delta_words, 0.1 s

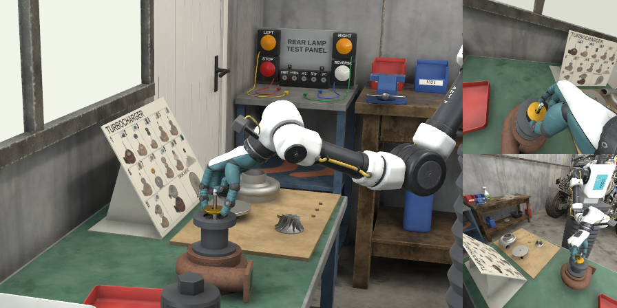R -25 491 1489, -24 94 -25, -72 0 69, 26, tips 15 18 125, 15 72 125, 7 45 63, -11 42 56, -22 42 51. Base. Camera 655, 0 25 97, 100 -2 0

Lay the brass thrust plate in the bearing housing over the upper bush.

R down 4 tipaway 0 close 15t500503500i500497500m500500500r501500500l500500500 B500500500
